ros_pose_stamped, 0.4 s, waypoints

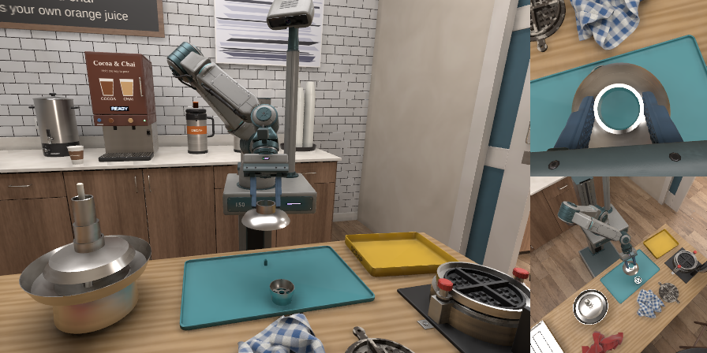R 512 0 1018, 54 -2 -84, -5 -100 -1, 47. Camera 1165 -52 1254, -97 7 -25, 7 100 1
pose: {position: {x: 0.5125, y: 0.0004, z: 1.0177}, orientation: {x: 0.959, y: -0.026, z: 0.283, w: 0.004}}
gripper: {position: 0.0466}

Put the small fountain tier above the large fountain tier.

pose: {position: {x: 0.5409, y: -0.1365, z: 1.0823}, orientation: {x: 0.954, y: -0.095, z: 0.282, w: 0.027}}
gripper: {position: 0.0366}
